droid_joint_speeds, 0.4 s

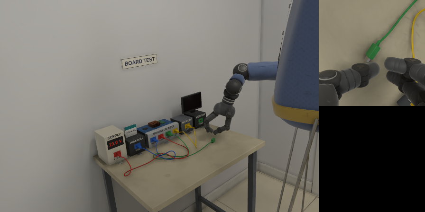R joints -8 52 -5 113 -67 -38 64, 572 -448 52, 33 14 -93, 78 51 35, 9, tips 0 1 170, 15 27 160, -15 36 178. Torso joints 914. Base. Camera 53 648 585, 60 -74 -29, -79 -60 -10

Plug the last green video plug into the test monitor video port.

[-0.01, -0.05, -0.07, 0.03, 0.02, -0.10, -0.01, 0.94, 0.000, 0.000, 0.000, 0.000, 0.000, 0.000, 0.000, 0.000, 0.000, 0.000, 0.000, 0.000, 0.000]
